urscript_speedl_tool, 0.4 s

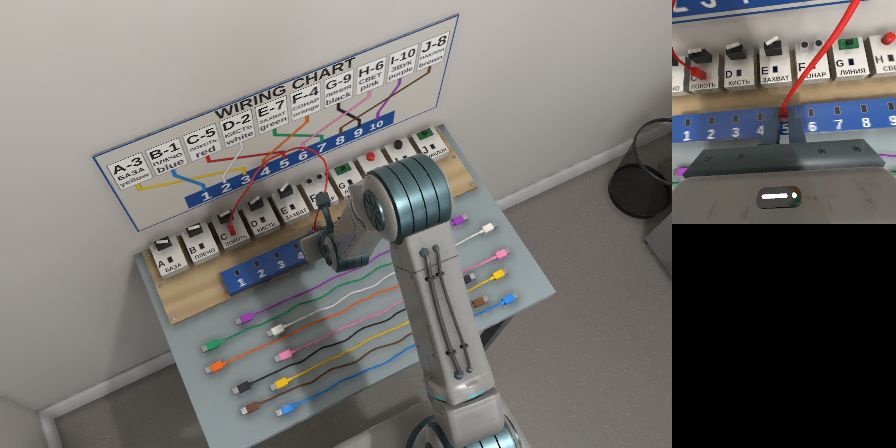R -29 1278 592, -26 81 53, 90 0 44, 11. Base. Camera 1358, 1 90 43, 100 -1 0

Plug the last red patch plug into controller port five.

speedl(in_tool([-0.004, 0.003, 0.023, -0.04, 0.18, -0.01]), a=5)
rq_move(255)
set_base([0.000, 0.000, 0.000])
